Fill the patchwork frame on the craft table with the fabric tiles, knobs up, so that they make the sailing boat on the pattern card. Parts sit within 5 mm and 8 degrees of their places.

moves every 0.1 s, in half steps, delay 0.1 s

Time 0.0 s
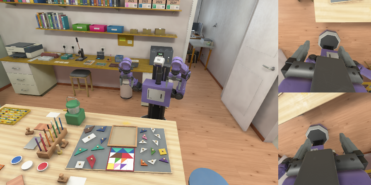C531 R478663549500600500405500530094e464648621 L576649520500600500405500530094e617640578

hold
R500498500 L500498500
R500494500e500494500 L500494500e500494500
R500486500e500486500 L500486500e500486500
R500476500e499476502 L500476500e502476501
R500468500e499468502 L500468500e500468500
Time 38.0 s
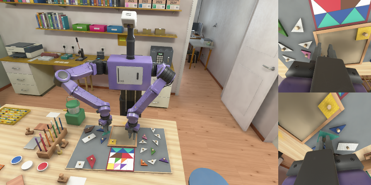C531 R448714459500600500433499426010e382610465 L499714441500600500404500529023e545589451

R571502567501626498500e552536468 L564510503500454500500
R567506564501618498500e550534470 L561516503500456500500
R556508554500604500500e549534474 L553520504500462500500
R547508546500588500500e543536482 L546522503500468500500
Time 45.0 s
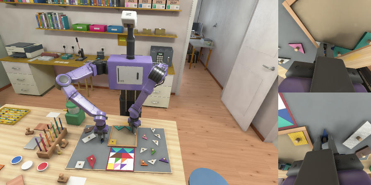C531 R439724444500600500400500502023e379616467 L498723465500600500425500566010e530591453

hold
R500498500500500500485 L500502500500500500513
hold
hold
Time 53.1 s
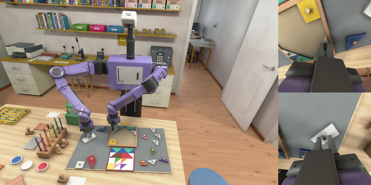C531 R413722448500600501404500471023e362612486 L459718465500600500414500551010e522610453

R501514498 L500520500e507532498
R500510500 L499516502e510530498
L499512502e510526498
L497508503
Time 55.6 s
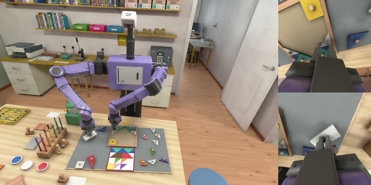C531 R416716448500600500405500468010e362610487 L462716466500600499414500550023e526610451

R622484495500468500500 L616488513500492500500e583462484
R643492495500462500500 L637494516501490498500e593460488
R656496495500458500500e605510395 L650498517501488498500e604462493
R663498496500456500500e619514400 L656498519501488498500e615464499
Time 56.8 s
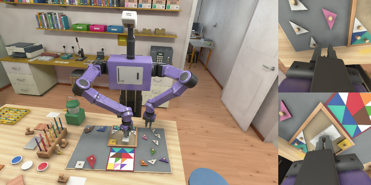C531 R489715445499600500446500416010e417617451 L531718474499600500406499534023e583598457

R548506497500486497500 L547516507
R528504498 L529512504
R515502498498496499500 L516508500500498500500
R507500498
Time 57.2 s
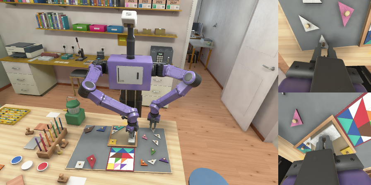C531 R495716445500600500451500413010e422619451 L537720475500600500406500533023e587599460

hold
hold
hold
R499508502 L500504500
R497516500 L501510498
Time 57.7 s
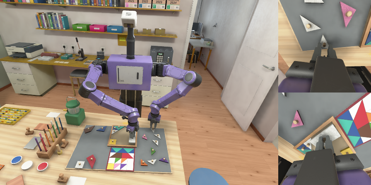C531 R496716445500600499452499413010e423619451 L538720475500600500405500532023e588599461

R499522502 L501516498
R500524500 L500518500
R500522500 L500516500
R498520499 L500514500
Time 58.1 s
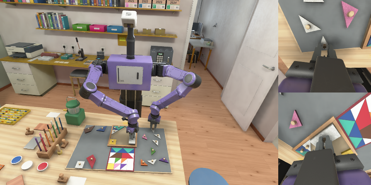C531 R496720445500600500451500413010e424621451 L538723475500600500405500532023e588602460

R501516498 L500510500
R501512498
R501510498
R501506498
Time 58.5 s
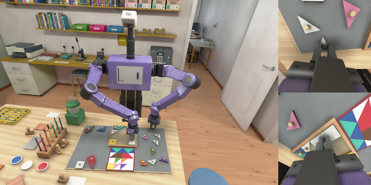C531 R496722444500600500452500413010e425622451 L538724475500600500405500532023e588603460

R501504498e499510502
hold
hold
hold
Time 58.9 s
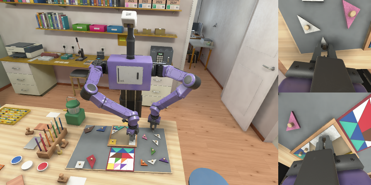C531 R496723444500600500452500413010e425624451 L538724475500600500405500532023e588603460

R500502500500500500513 L500500500500500500485
hold
hold
hold
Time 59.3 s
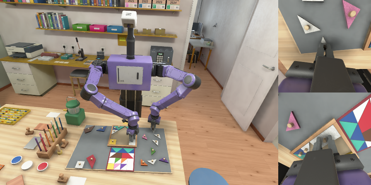C531 R496723444500600500452500413023e425624451 L538724475500600500405500532010e588603460

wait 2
R500498500
R500496500 L500498500
R500494500 L500494500
R500486500 L500484500
R498476499 L499474502
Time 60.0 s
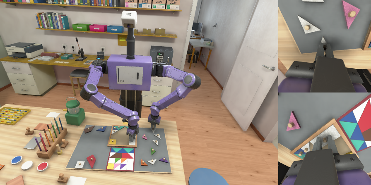C531 R496722444500600500452500412023e425623451 L538723475500600500405500532010e588602460

R493468496 L496464499500504500500
R482464490 L490458494500506500500
R465466480 L476460485500514500500
R445470465e446480501 L464466474501522498500
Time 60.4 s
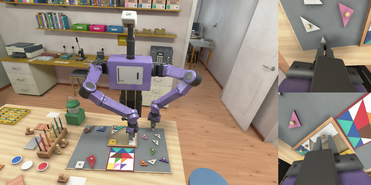C531 R494717443500600500452500412023e422619451 L537717474500600500406500535010e587596460

R420480449e425486506 L448476462501532498500
R399488436500502500500e412492513 L434486453500540500500
R379494426 L421492444500546500500
R368498420 L415496439500550500500
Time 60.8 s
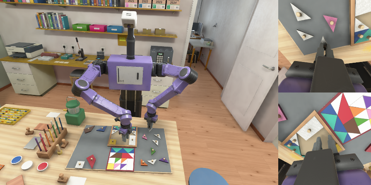C531 R478714433500600500451500413023e408617452 L527714467500600500416500554010e575591455

R362498414500502500500e413494527 L412498437500552500500
R361498413e417498531 L409500437499554502500
R361500413500502500500e427504532 L409500437499554502500
R360500415e440506530 L409500437499556502500
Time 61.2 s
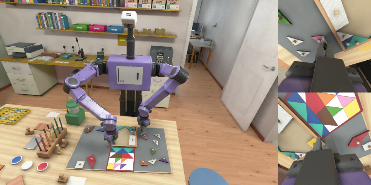C531 R455714419500600500450500413023e394616457 L512714456500600500436500577010e560590451

R361502413500502500500e448510529 L409500437500556500500
R361506416e462514522 L412502437500554500500
R368514420499502502500e474522517 L417504440500550500500
R380518427499502502500 L424504444499546502500
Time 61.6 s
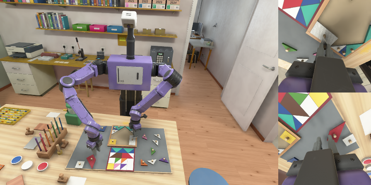C531 R432715405501600500449501414023e387618462 L497714446501600500463500593010e552596449

R398522437 L436508455499540502500
R417522449 L448508462499534502500
R441518462499502502500 L463508473500524500500
R459516474 L475506480500516500500
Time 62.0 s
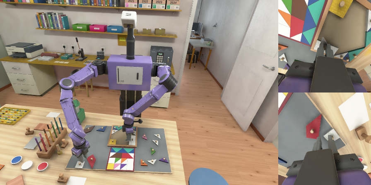C531 R417718396500600500449500414023e387622462 L488715439500600500483500599010e547601448

R476510485 L484504488500510500500
R487506491500500500500 L492502493499506502500
L497500497
hold
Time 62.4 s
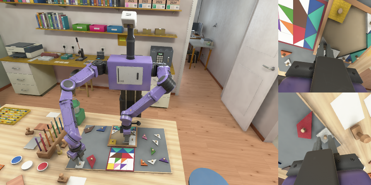C531 R414720393500600500448500414023e388623462 L485716437500600500488500599010e545603448

hold
L500508500
L500514500e501516498
L502522501
L500524500
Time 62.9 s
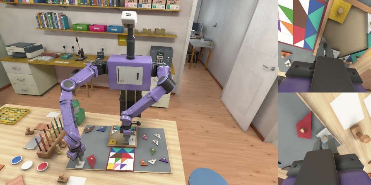C531 R414720393500600500448500414023e388623462 L485717437500600500488500599010e545604448

L502522501
L500520500
L501514498
L503512497
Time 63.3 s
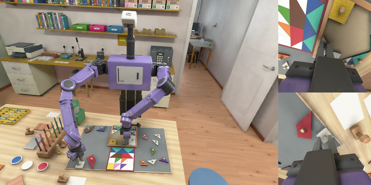C531 R414720393500600500448500414023e388623462 L486721437500600500488500599010e545607448

L501510498
L501508498
hold
hold
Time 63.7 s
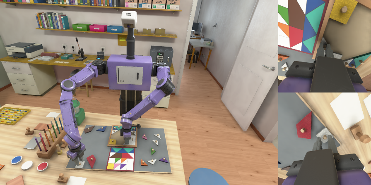C531 R414720393500600500448500414023e388623462 L486723437500600500488500599010e544608448

hold
L501500498500500500513
hold
hold
hold
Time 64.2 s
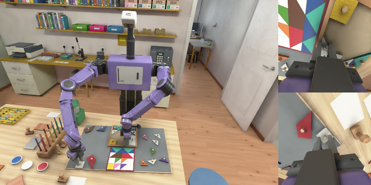C531 R414720393500600500448500414023e388623462 L486723437500600500488500599023e544608448

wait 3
L500496500
L500490500
L499482502
L504472498
L510466495
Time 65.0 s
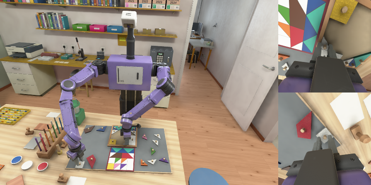C531 R414720393500600500448500414023e388623462 L486721437500600500488500599023e545606448

L524464481e531478501
L542470467e544482501
L566478449e561488503
L589484432e573496505
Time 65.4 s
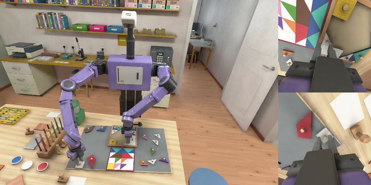C531 R414720393500600500448500414023e388623462 L489716434500600500488500599023e549603448

R500500500 L608492416e583508509
L620500405500498500500e584514513
L624508404e576526513
L621514407e560526513
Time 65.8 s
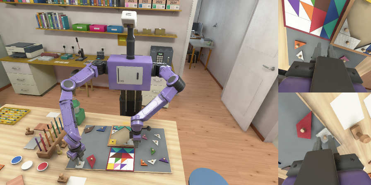C531 R414720393500600500448500414023e388623462 L508714419500600500487500599023e565605450

Re500502500 L608520419e548532512
L590524430e530532508
L569522446498498499500e520532507
L550518461
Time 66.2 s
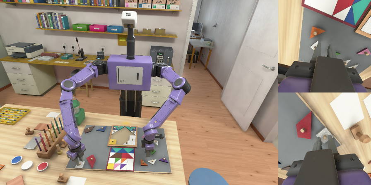C531 R414720393500600500448500414023e388623462 L525718406499600500487499599023e572610452

L532512475
L520508486
hold
hold
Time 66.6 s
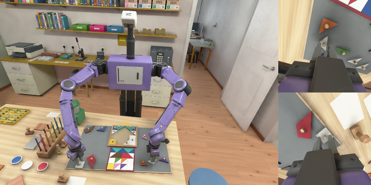C531 R414720393500600500448500414023e388623462 L530720402500600500486500599023e573612452

hold
L498506499
L498514499
L498522499
L500522500
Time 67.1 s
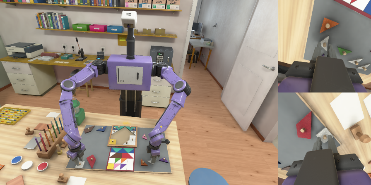C531 R414720393500600500448500414023e388623462 L531721401500600500486500599023e572614452

L500518500
L500512500
L500506500
hold
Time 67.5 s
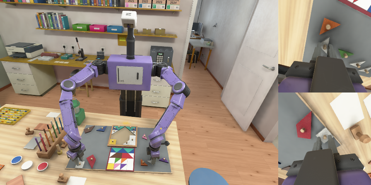C531 R414720393500600500448500414023e388623462 L531724401500600500486500599023e571615452

hold
hold
L500500500500500500485
hold
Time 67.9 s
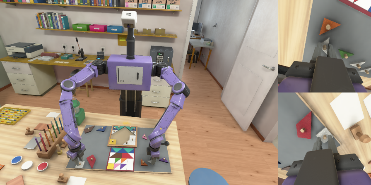C531 R414720393500600500448500414023e388623462 L531724401500600500486500599020e571615452

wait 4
L500498500
L500496500
L500488500
L502478501
L497468503
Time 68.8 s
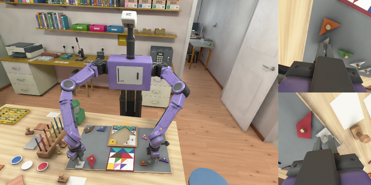C531 R414720393500600500448500414023e388623462 L530724401500600500486500599010e571615452

L491460508500498500500
L476460516500494500500
L458462527500488500500e494468498
L433472540500482500500e481474494
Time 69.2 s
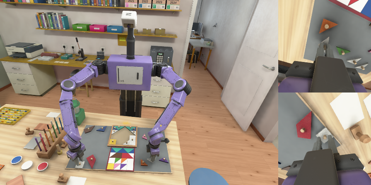C531 R414720393500600500448500414023e388623462 L529718402500600500485500599010e572610452

L410480557500476500500
L390488568502470501500
L376494578503466500500
L371498584503464500500e410480485
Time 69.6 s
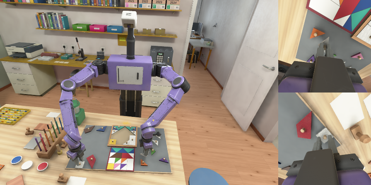C531 R414720393500600500448500414023e388623462 L514714412500600500470500595010e563604450

L366500587500464500500e403482490
L370504585500464500500
L378506579500466500500
L393508568500470500500
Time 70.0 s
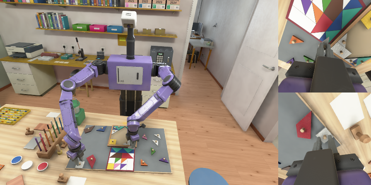C531 R414720393500600500448500414023e388623462 L494714424500600500454500589010e551602448

L410508557502476501500
L431508546500480503500e444508507
L450506533502486501500
L467504522500490500500
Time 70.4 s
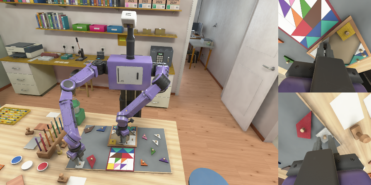C531 R414720393500600500448500414023e388623462 L478715435500600500440500580010e536602449

L482502511
L490502505
hold
hold
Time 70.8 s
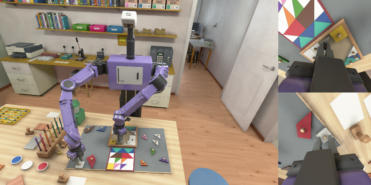C531 R414720393500600500448500414023e388623462 L474716437501600500437500577010e532602450

hold
R500504500 L502506501
R500510500 L502514501
R500516500 L502522501
R500520500 L500526500
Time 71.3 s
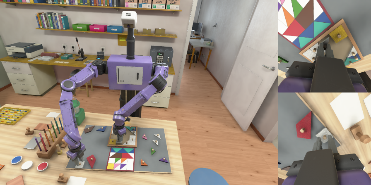C531 R414721393500600500448500414023e389624461 L474717438500600500437500577010e532604450

R500518500 L500524500
R502516501 L500520500
R501510498 L500514500
L498512499
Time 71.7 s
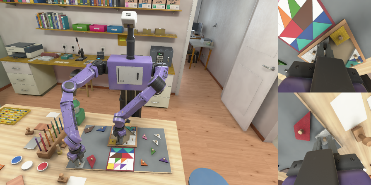C531 R414724393500600500448500414023e390626461 L474721438501600500437500578010e531607450

R500502500 L500508497
L500508497
hold
R500500500
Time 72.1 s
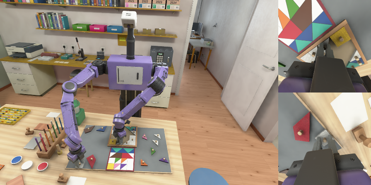C531 R414724393500600500448500414023e390626461 L474723437500600500437500578010e530607450

hold
hold
R500500500500500500485 L500500500500500500513
hold
hold
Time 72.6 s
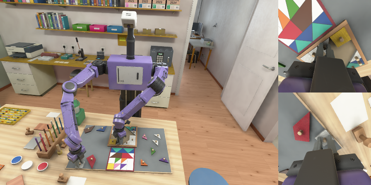C531 R414724393500600500448500414010e390626461 L473723437500600500437500578023e530608450

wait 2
L502500501
hold
R500498500 L502498501
R500494500 L500494500
R500484500 L500486500
R502472501 L500476500
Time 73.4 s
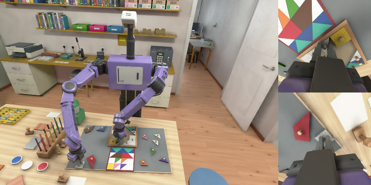C531 R414724393500600500448500414010e390626461 L474723437500600500437500578023e530607450

R505462507 L506468500e518478497
R511458515 L516464500e524470497
R525460530e471474512 L534466503e534466495
R537466546e470474516 L553472504500498500500e542462497
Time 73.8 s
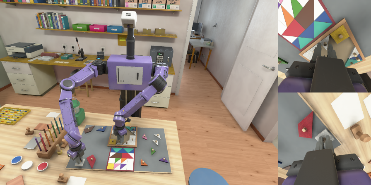C531 R415717395500600500448500414010e386621462 L476717437500600500437500578023e534602450

R554476566e469476518 L577480506e558458497
R567484585e473474516 L597486508500496500500e571462498
R580492599e478476513 L617492509500496500500
R588496609e484478510 L627498510500496500500
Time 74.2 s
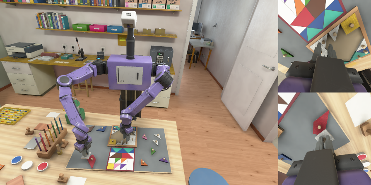C531 R424714405500600500448500414010e382618465 L488714438500600500436500577023e541597449

R591498614e496488502 L633500512502496501500
R592500617502498501500e503490497 L634500511500494500500
R592500617e509494492 L634502511
R592504617 L631506511501494498500
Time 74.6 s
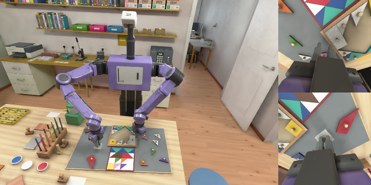C531 R439714424499600500449499414010e380614466 L510714440500600499434500575023e557592451

R587504608 L626514511
R580506599 L614518509501496498500
R567508585e530512481 L598522509
R553510570501498498500e527514484 L580522506500496500500
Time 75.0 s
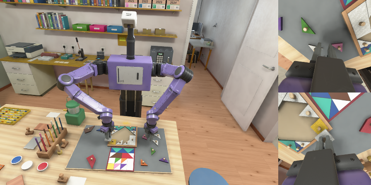C531 R454715444499600500449499414010e386614461 L532717441500600500432500573023e573589455

R538508551e520512489 L559520506
R528506535e516506490 L539516504
R518504521 L524510503
L513506501
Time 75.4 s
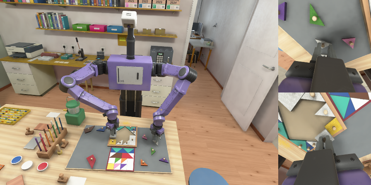C531 R460716451500600500450500414010e390616460 L540719442500600500431500572023e578591457

R503502505
hold
L500500500
hold
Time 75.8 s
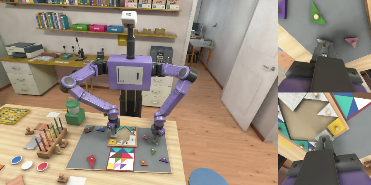C531 R460716451500600500450500414010e390616459 L541720442500600500431500572023e578591457

hold
R498506499 L500506500
R498514499 L500510500
R498520499 L500516500
R500524500 L500518500
R500522500 L500518500
